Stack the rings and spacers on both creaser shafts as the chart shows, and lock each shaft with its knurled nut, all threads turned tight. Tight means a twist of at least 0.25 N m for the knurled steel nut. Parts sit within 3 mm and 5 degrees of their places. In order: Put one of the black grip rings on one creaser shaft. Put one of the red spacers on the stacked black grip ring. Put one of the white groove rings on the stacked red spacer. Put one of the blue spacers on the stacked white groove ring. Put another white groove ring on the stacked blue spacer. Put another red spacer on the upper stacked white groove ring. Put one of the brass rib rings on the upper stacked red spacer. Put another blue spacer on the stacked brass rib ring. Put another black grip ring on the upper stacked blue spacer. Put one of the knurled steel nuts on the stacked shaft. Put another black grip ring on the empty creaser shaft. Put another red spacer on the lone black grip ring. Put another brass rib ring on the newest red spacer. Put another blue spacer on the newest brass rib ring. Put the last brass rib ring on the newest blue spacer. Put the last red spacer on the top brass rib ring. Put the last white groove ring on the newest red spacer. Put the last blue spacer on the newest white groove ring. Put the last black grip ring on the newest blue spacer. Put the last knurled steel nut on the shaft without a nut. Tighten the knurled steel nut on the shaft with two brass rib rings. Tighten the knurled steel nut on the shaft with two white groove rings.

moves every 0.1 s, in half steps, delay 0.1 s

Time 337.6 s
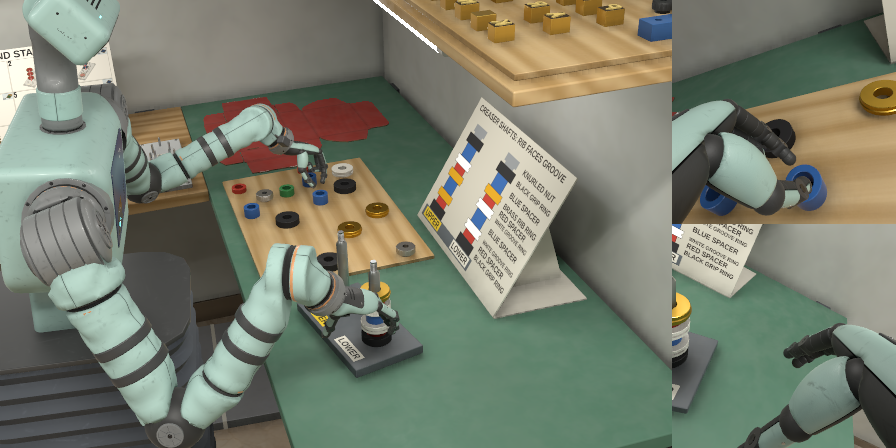C529 R499701524495594534599500514080t513490603i518589604m503590605e431715492 L480725703525593472425500433008t513477603i514449604m506463555e386705671

L512484457t499499501i499499502
L503494489t500497501i500501501
Lt500495500i501505500
Lt500495500i501505500
Lt500495500i501505500
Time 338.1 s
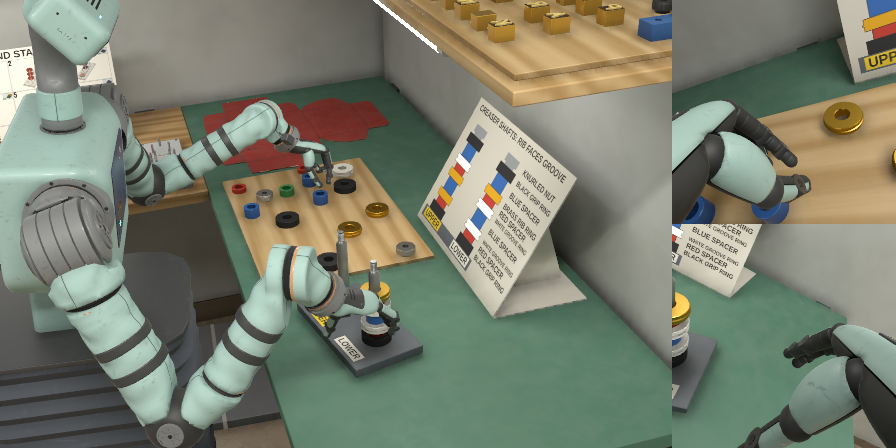C529 R500701524495594534599500514080t513490603i518589604m503590605e431715492 L483721693524593471423500437003t513473605i513451605m505464562e388706669

Lt500495500i500505500
L498498501t500503500i499497500
L495502510500502500500t500510500i499488500
L492510521t500515500i499482500
L487520539500504500500t500518500i500480499
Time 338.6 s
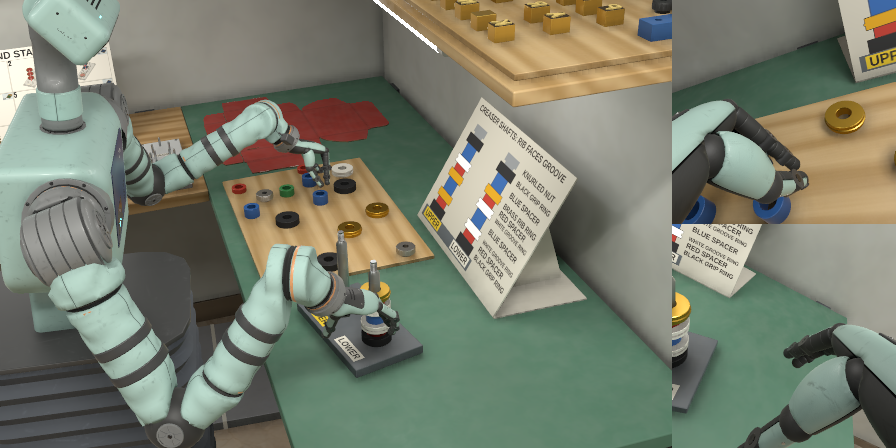C529 R500701524495594534599500514080t513490603i518589604m503590605e431715492 L483722694524593471422500437002t513472605i513452607m505463562e388706670

L483526549500508500500t500516500i500482499
L485522540500506500500
L489512526500504500500
L495502512
hold
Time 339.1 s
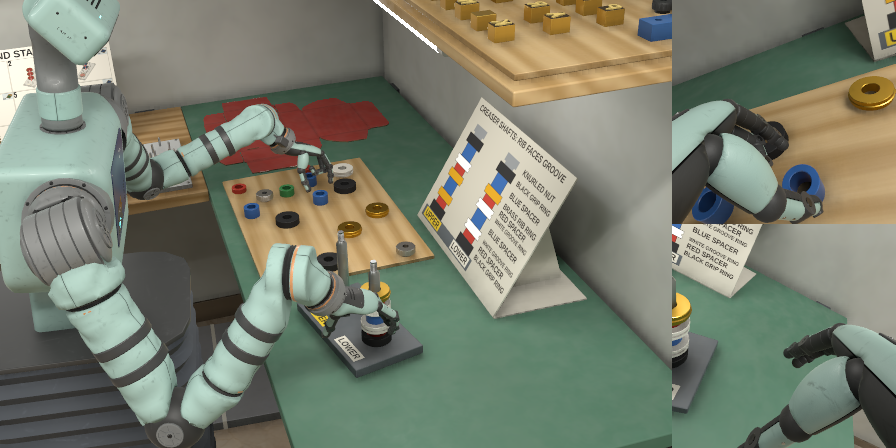C529 R500701524495594534599500514080t513490603i518589604m503590605e431715492 L479728705522593469419500441033t513492605i513429605m505463562e386703672

hold
L498498499t500499500
L498510499t500495500i500505500
L499520496
L499524496t500495500i500505500
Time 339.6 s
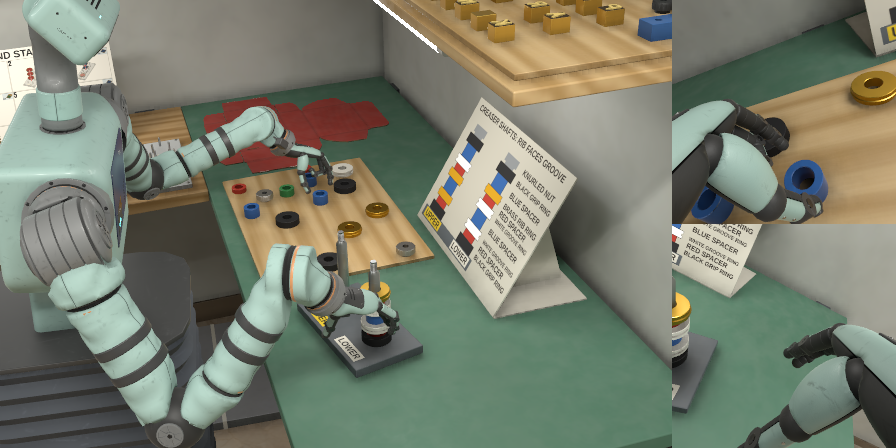C529 R500701524495594534599500514080t513490603i518589604m503590605e431715492 L479730705522593469419500441031t513490605i513431605m505463562e386704672

L499524498t500496500i500505500
L499516498t500496500i500505500
L498508499t500496500i500505500
Lt500496500i500505500
Lt500496500i499500500
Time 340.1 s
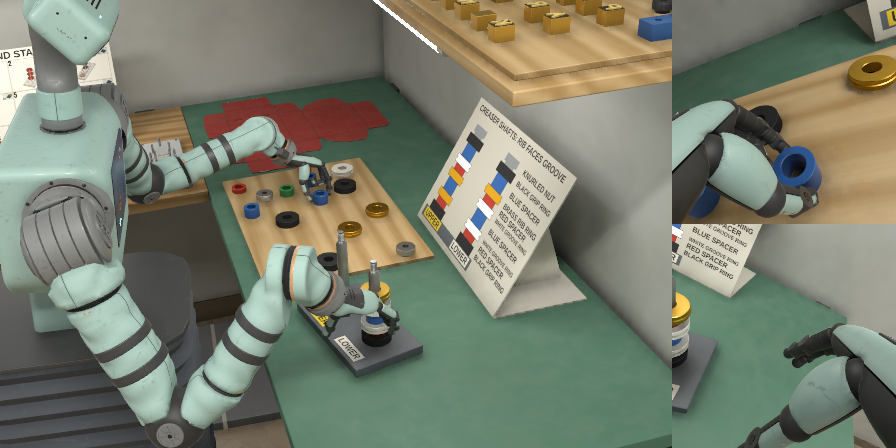C529 R500701524495594534599500514080t513490603i518589604m503590605e431715492 L479736705522593469419500441022t513485605i513437606m505463562e387705670

L499494498t500497499i500503499
Lt500493498i501508498m500500499
Lt500488497i501514497m500500497
L498492499t500487497i501514497
L497480497m500500497
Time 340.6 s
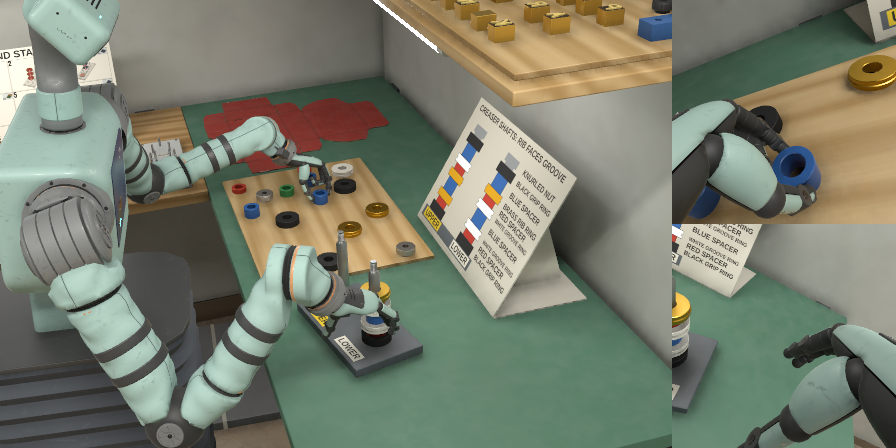C529 R500701524495594534599500514080t513490603i518589604m503590605e431715492 L479736705522593469419500441019t513483604i513440605m505463560e387705670

L500466494t501487497m501500497
L505450480e506496505
L510440464500502500500m500500497
L521448437500506500500
L529460414500510500500
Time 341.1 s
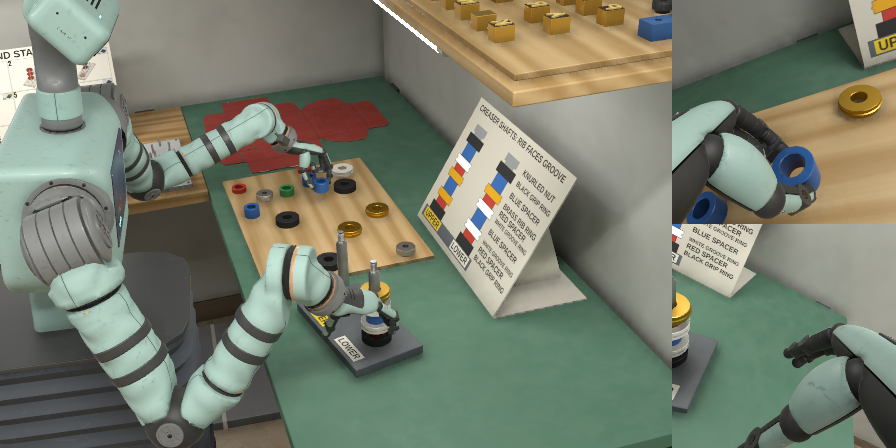C529 R500701524495594534599500514080t513490603i518589604m503590605e431715492 L481725699522593469418500442018t513482604i512440605m505463556e387704672

L530466404500510500500m500500498
L531466401500510500500e530512483
L532466403500510500500e538510480
L532468403500510500500t500487498m500499499e541506482
L532468403498510499500e544504481
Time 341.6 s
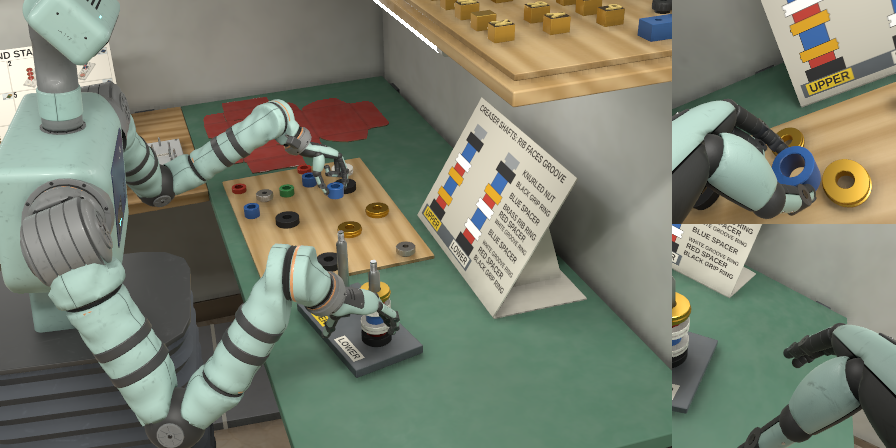C529 R500701524495594534599500514080t513490603i518589604m503590605e431715492 L490716672518593468413500450018t513482604i512440605m505463554e394706668

L530468404498510499500e548504480
L531468401500510500500e554502478
L532468403500510500500e559500474
L532466403498512501500e559498468
L530466404498512501500
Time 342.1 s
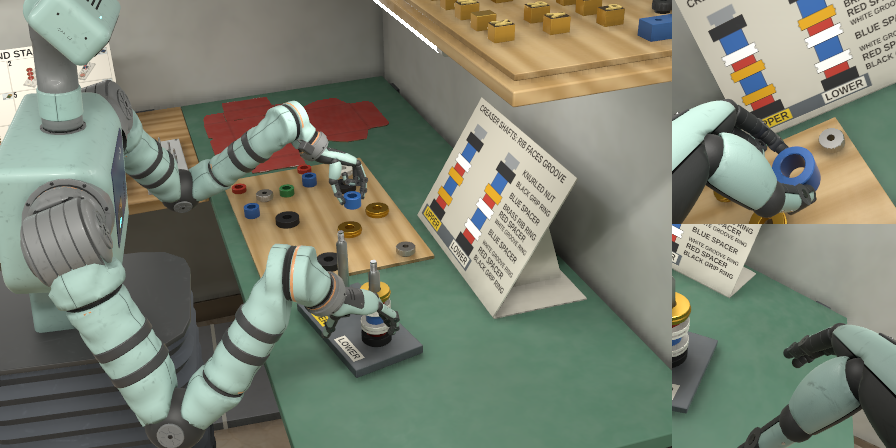C529 R500701524495594534599500514080t513490603i518589604m503590605e431715492 L500708645516593466409500458019t513482604i512440605m505462553e408707662

L528468402499510498500
L526468403499510498500
L521468402500510500500
L516468399500510500500
L510466399498510501500
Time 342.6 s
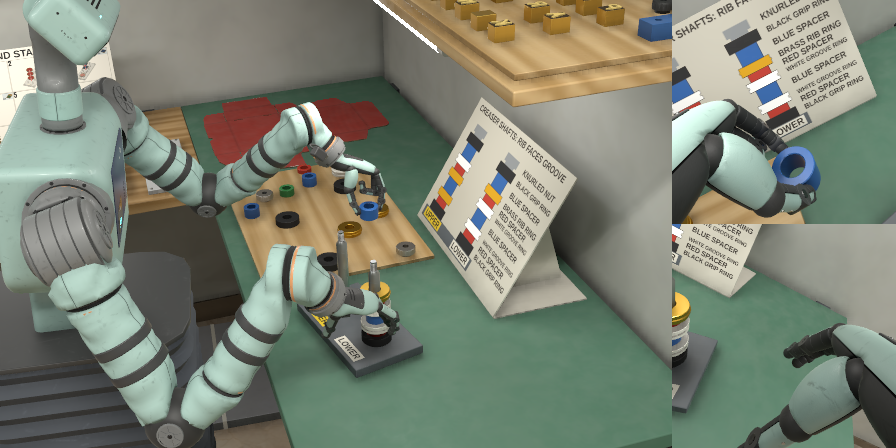C529 R500701524495594534599500514080t513490603i518589604m503590605e431715492 L507700618512593465405500467019t513482604i512440605m505462553e424705651

L504466399498510501500
L497468399499510498500
L492470400499510498500e540478465
L486470404500510500500e544466485
L485472415498508501500e540466486
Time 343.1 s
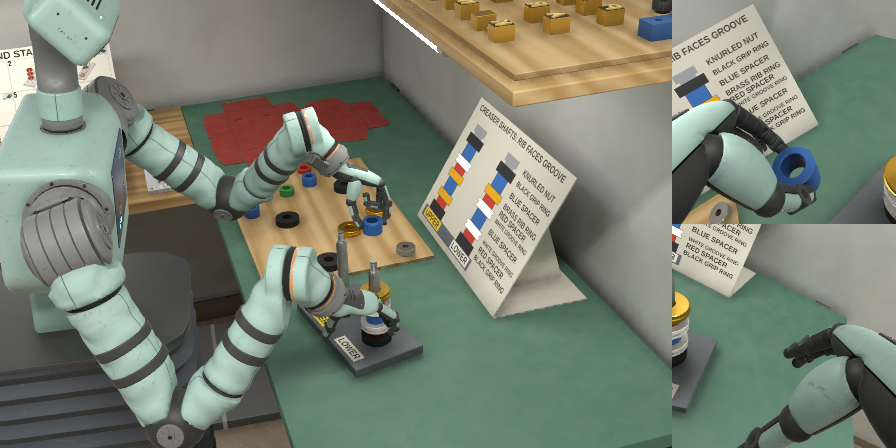C529 R500702523495594534599500514080t513490603i518589604m503590605e431715492 L507692589509593464403500476019t513482604i512440605m505462553e436700637

L488480439498506501500e527476484
L489486462e517482493
L492490481500502500500e509488502
Le503496503
L497498503498502501500
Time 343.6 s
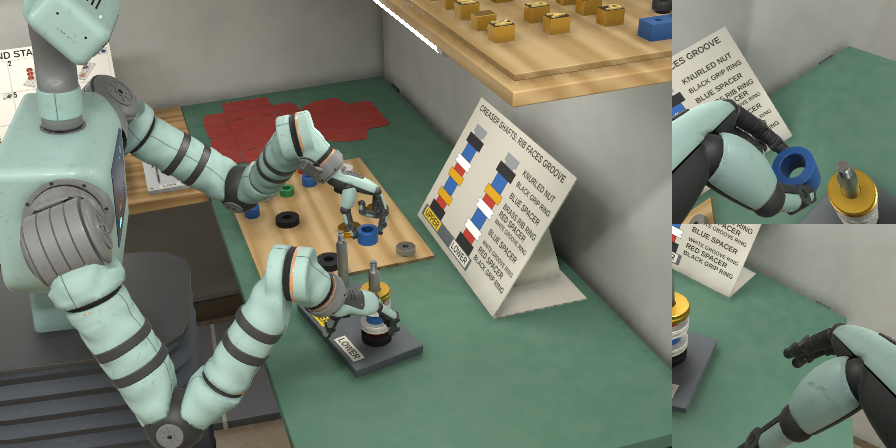C529 R500701523495594534599500514080t513490603i518589604m503590605e431715492 L505688576507593464402500480019t513482604i512440605m505462553e443694634

hold
hold
L498496501
hold
hold
L497496503
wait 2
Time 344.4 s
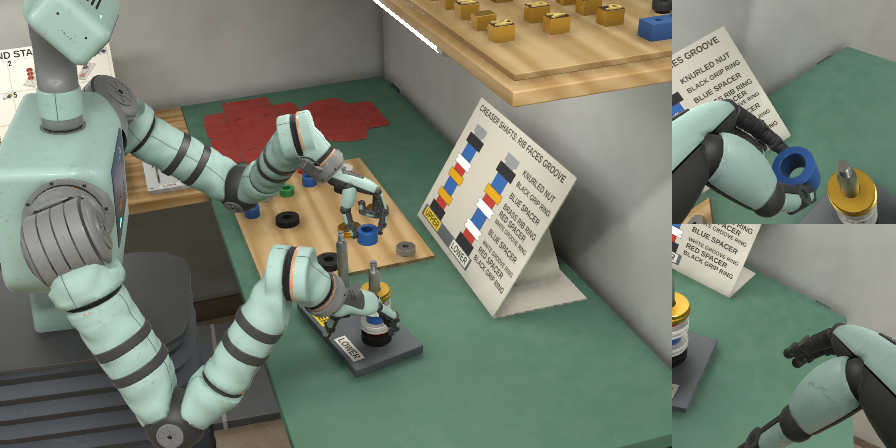C529 R500701523495594534599500514080t513490603i518589604m503590605e431715492 L505688577507593463402500481019t513482604i512440605m505462553e443694635

hold
L499498490e506494500
L501498477e512488499
L504498463498500499500e517482495
L505502455496500499500e515486487
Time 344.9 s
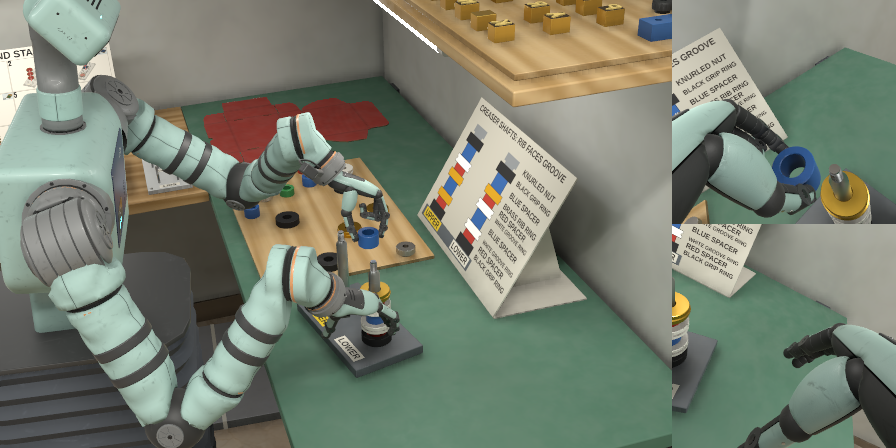C529 R500701523495594534599500514080t513490603i518589604m503590605e431715492 L506689573507593463402500481019t513482604i512440605m505462553e445693635

L505516467
L501528483
L498536494
L496540501
L497544503
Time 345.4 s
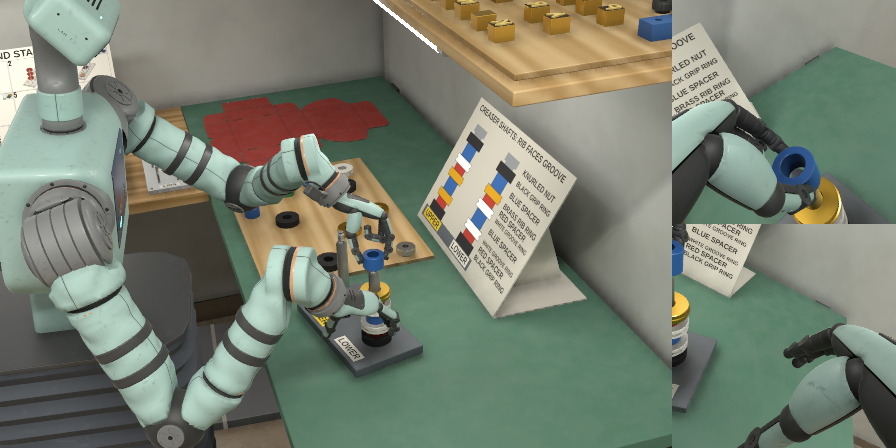C529 R500701523495594534599500514080t513490603i518589604m503590605e431715492 L507696566507592462402499481019t513482604i512440605m505462553e445693633

L499544502
L498536501
L496522501
L496510501
hold
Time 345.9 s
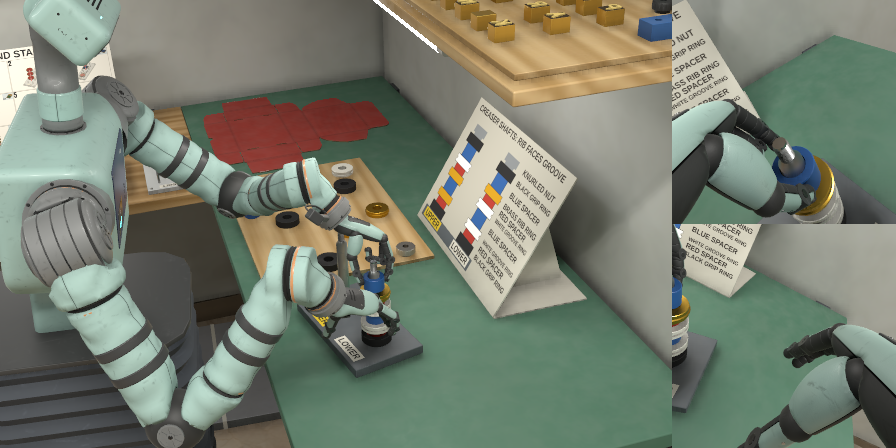C529 R500702523495594534599500514080t513490603i518589604m503590605e431715492 L507706567507592462402499481019t513482604i512440605m505462553e441697635

hold
Lt499487497i502514497m500500499
Lt499490498i502510498
Lt500497500i501504500m501500500
L498498501t501501500i500499500m500500501
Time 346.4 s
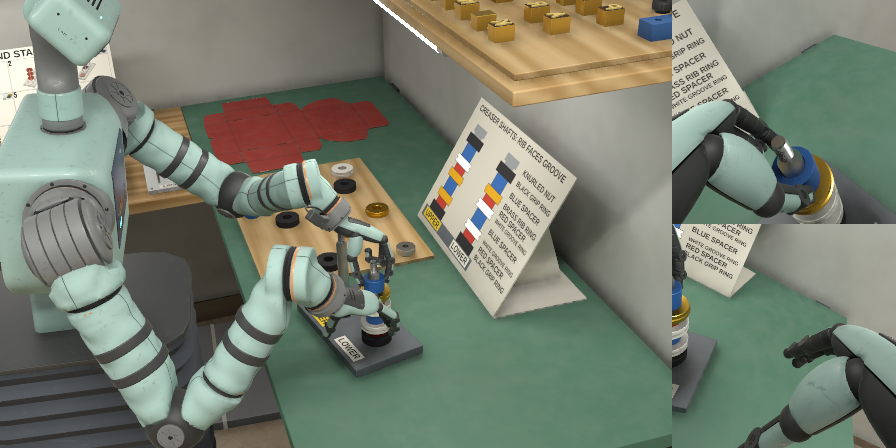C529 R500702523495594534599500514080t513490603i518589604m503590605e431715492 L507707567507592461402499481019t512482604i513439605m505462552e441697635

Lt501501500i499499500
Lt501502500i500498500
Lt500502500i500498500
L499492502t500506500i500494500m500500501
L497480503t500511500i500489500m500501504
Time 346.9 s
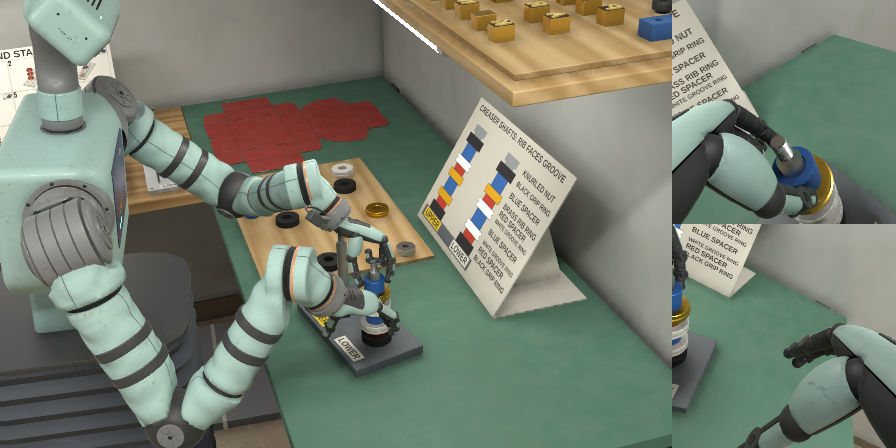C529 R500701523495594534599500514080t513490603i518589604m503590605e431715492 L507707567507592461402499481024t512485605i512436605m505462553e441697635

L495464506t500515500i500485500m500501506
L494442514t500512500i500488500m500501506e516480504
L491426526498498501500m500500505e519476509
L485436548500494500500
L478458573502492499500
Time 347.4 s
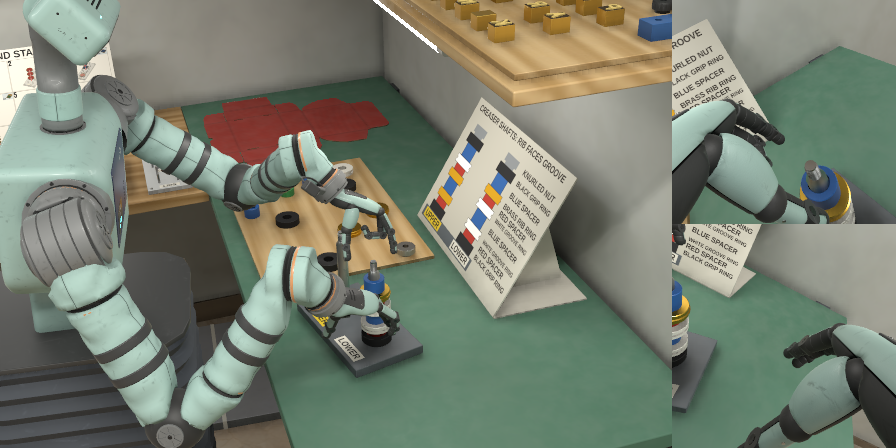C529 R500702523495594534599500514080t513490603i518589604m503590605e431715492 L506693571507592461402499480047t512501605i512420605m505464561e444694635

L472478589500488500500m500500501
L469490601500486500500
L468494605502486501500
L468496605502486501500
L468502603502484501500
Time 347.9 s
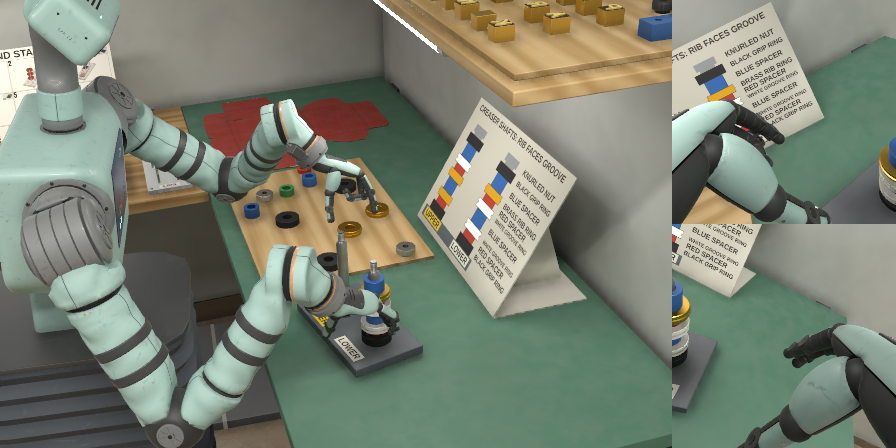C529 R500701523495594534599500514080t513490603i518589604m503590605e431715492 L498689597512592463405500468048t512502605i512420605m505464562e436696649

L467508601502484501500
L467522599501486502500
L467538595502486501500
L470556582502484499500
L474574566502484499500
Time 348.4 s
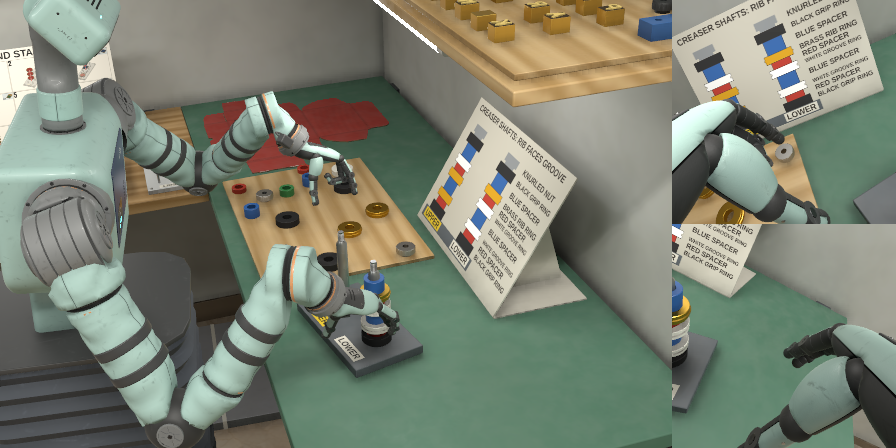C529 R500701524495594534599500514080t513490603i518589604m503590605e431715492 L490695624517592465411500455048t512502605i512420605m505464562e418699666

L477588549502486501500
L480594531502486501500
L486596515502486499500
L489590505502486499500
L490564503502490499500
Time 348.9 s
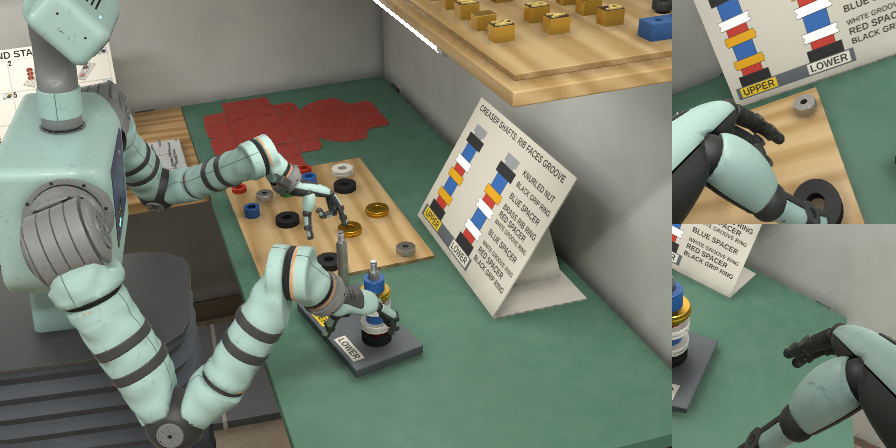C529 R500701524495594534599500514080t513490603i518589604m503590605e431715492 L485721635521593469418500443048t512502605i512420605m505464562e395707666

L494540500500494500500
L496518499
L498502499
hold
hold
L499508498t500498500i500502500
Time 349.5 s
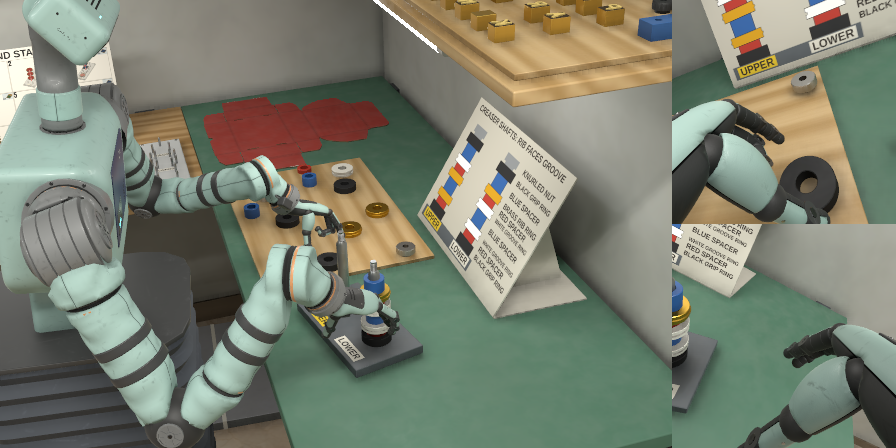C529 R500701524495594534599500514080t513490603i518589604m503590605e431715492 L484729635522593470420500440048t512502605i512420605m505464562e390710663

L499520498t500496500i500504500
L500526500i500504500
L500524500t500497500i500504500
L499516498t500497500i500504500
L498510499t500497500i500504500
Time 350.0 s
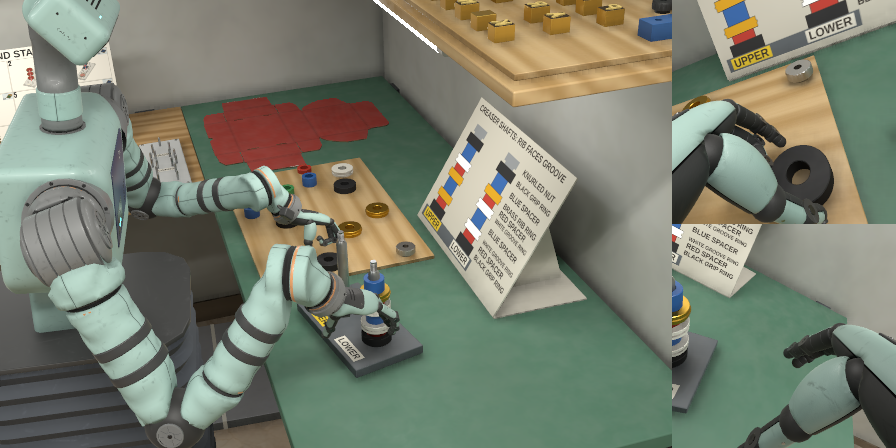C529 R500701524495594534599500514080t513490603i518589604m503590605e431715492 L485735635522593470420500440041t512498605i512425605m505464562e389710663

Lt500497500i500504500
Lt500497500i500504500
Lt500497500i500505500
Lt500497500i500505500
Lt500502500i501500500
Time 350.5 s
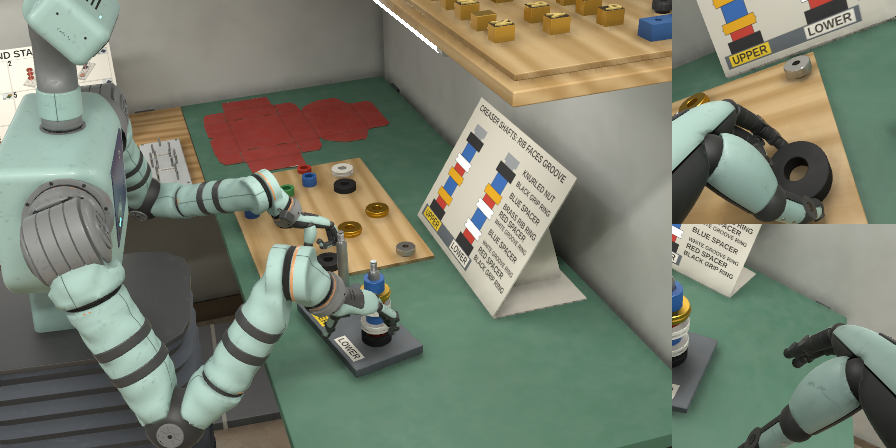C529 R500701524495594534599500514080t513490603i518589604m503590605e431715492 L485737635522593470420500440034t512494605i512430605m505464562e388711662

Lt501495500i501505500m500500499
Lt501488499i501512499m500500497
L500494500t501483499i501516498
L500482500m500500497
L499466498t501482498i502518497m500500497
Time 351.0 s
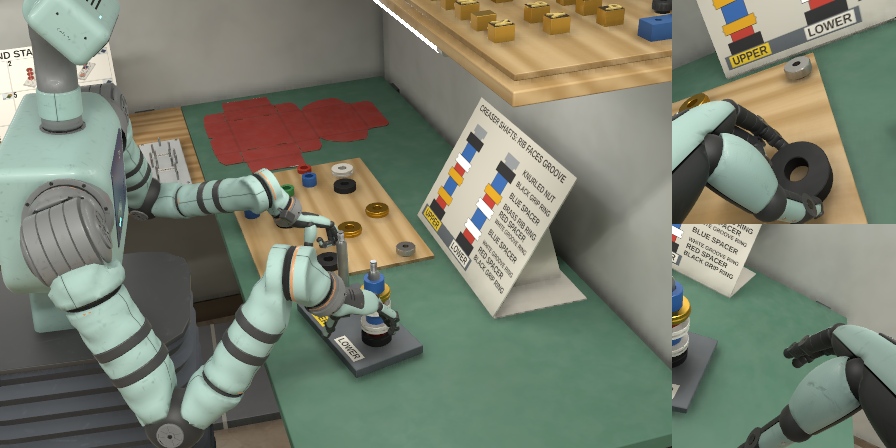C529 R500701524495594534599500514080t513490603i518589604m503590605e431715492 L485736635522593470420500440032t513492605i513432605m505463560e388711662

L506442492500502500500
L517420480500506500500m500500497
L536416467500510500500
L549422454500514500500e590486488
L556424448500518500500m500500498
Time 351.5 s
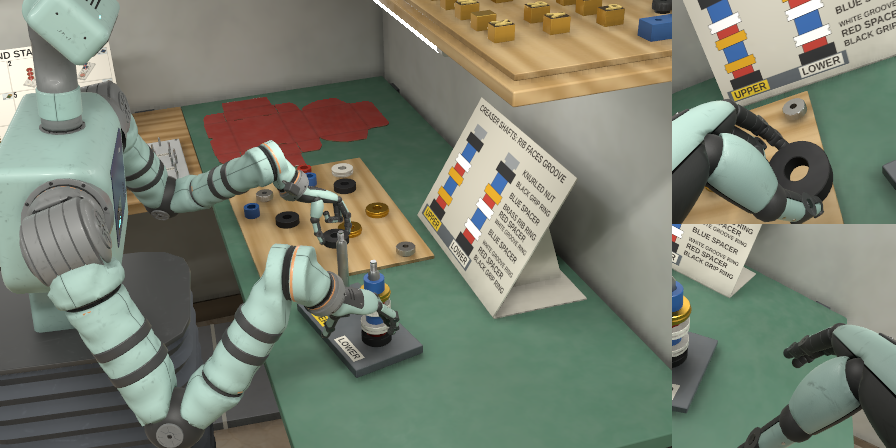C529 R500701524495594534599500514080t513490603i518589604m503590605e431715492 L491718629521593469417500445031t513492605i513432605m505463556e399710661

L555424446500518500500
L550426442499518498500
L546430436499518498500m500499498
L537436427500516500500
L526442417500516500500
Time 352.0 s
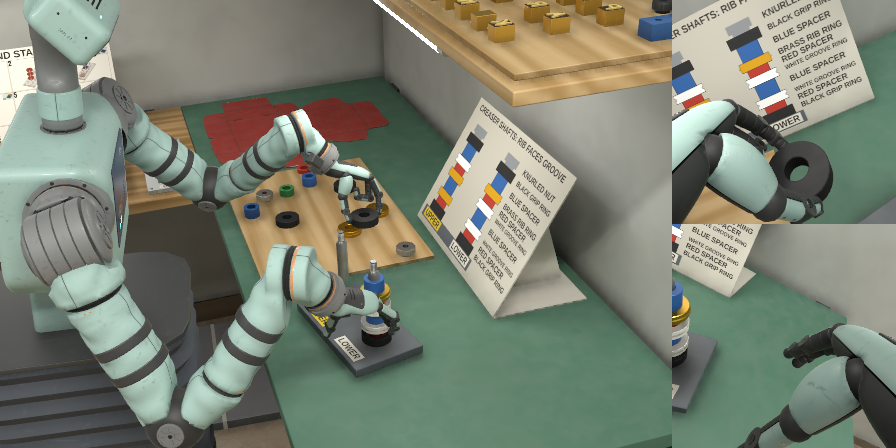C529 R500701524495594534599500514080t513490603i518589604m503590605e431715492 L505699612515593466408500460032t513492605i513432605m505463553e425703654

L513452409499518498500
L499464404499518498500
L486476404499516498500
L480484412500514500500
L481490437498512501500
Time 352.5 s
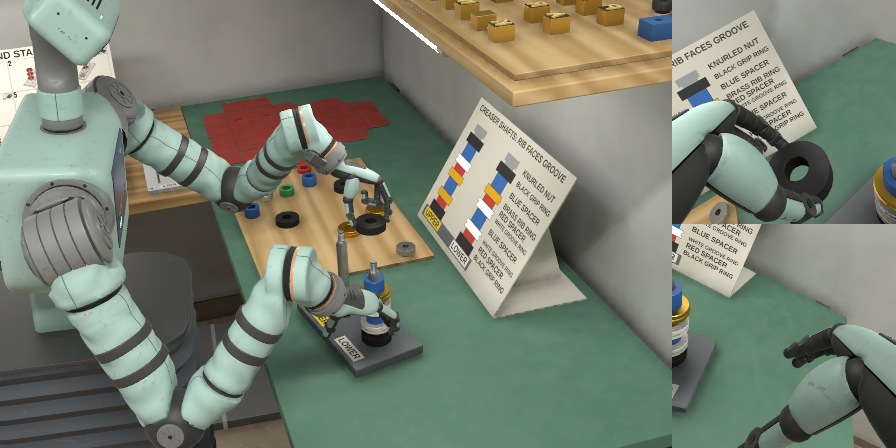C529 R500702523495594534599500514080t513490603i518589604m503590605e431715492 L506690586510593464403500475032t513492605i513432605m505462552e440697640

L487494462498508501500
L493496483
hold
hold
hold
hold
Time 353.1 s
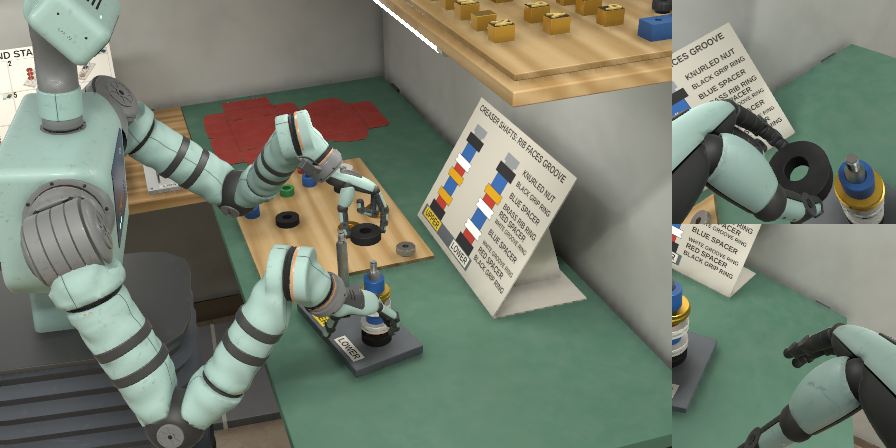C529 R500701523495594534599500514080t513490603i518589604m503590605e431715492 L505689579507593464402500480032t513492605i513432605m505462552e442696634

L499496490e507492504
L503496474e516482504
L507498458e522476496
L510500449e526472490
L507512458e519478501
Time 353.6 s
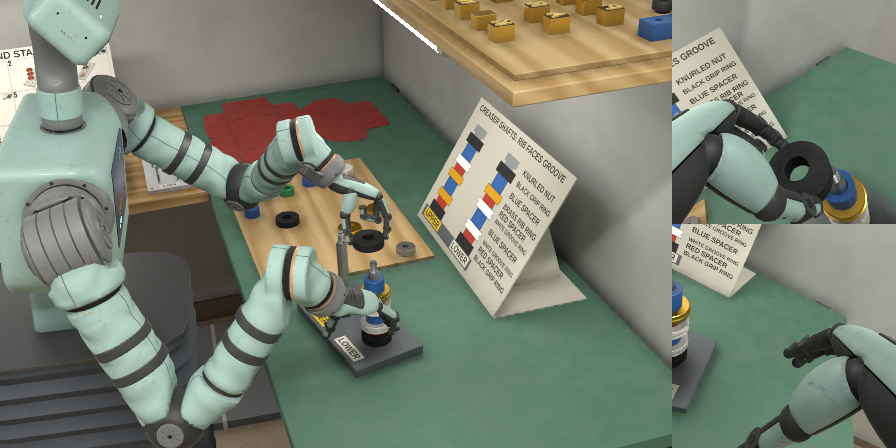C529 R500701523495594534599500514080t513490603i518589604m503590605e431715492 L506689572507593464402500480032t513492605i513432605m505462552e445693634

L503524476498500499500e504494507
L500534492
L498540501
L497534503
L497524503
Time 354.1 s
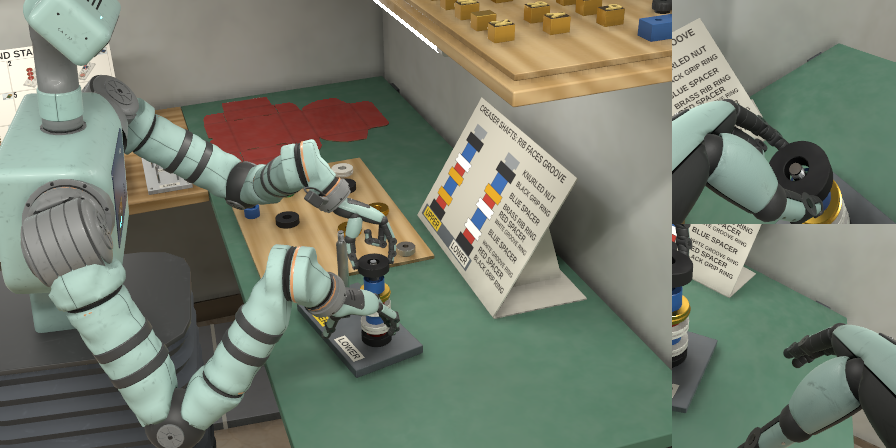C529 R500701523495594534599500514080t513490603i518589604m503590605e431715492 L507698567508593463402500480032t513492605i513432605m505462552e445692634

L496512501
hold
hold
L498498501t501487499i501513498
Lt500496500i500505500
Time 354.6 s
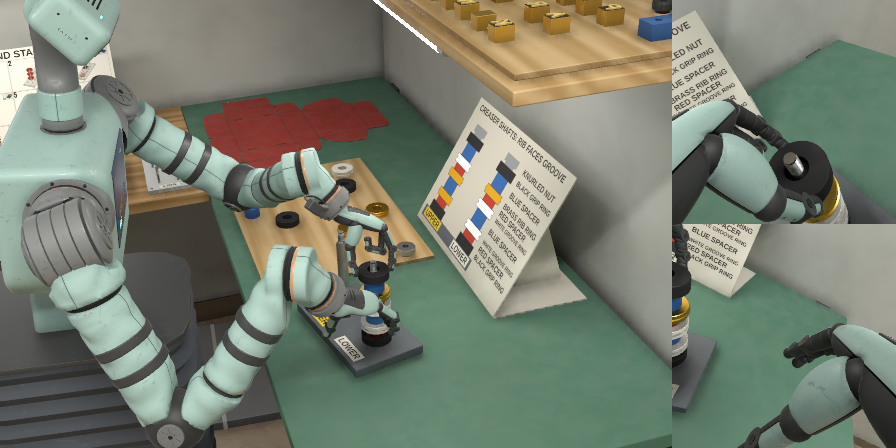C529 R500702523495594534599500514080t513490603i518589604m503590605e431715492 L507701567508592463402500480032t513492605i513432605m505462552e444694635

Lt500501500i500499500
Lt500501500i500499500
Lt500502500i500498500
L497494503t500502500i500498500
L494490516t500506500i500493500m500500502
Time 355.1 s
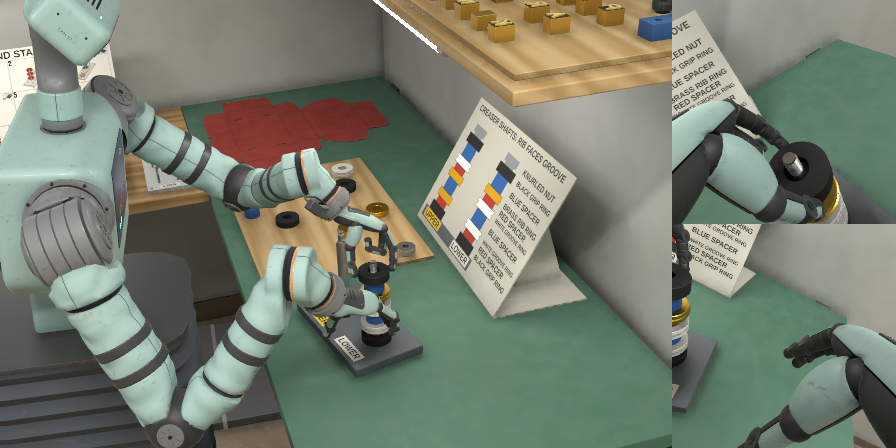C529 R500701523495594534599500514080t513490603i518589604m503590605e431715492 L507701567508592463402500480036t513494605i513430606m505462552e444694635

L493484531t500504500i500494500m500501505
L490474557m500502506
L491466582500496500500m500501506
L500460594500490500500m500500505
L512458599501486502500e495478556
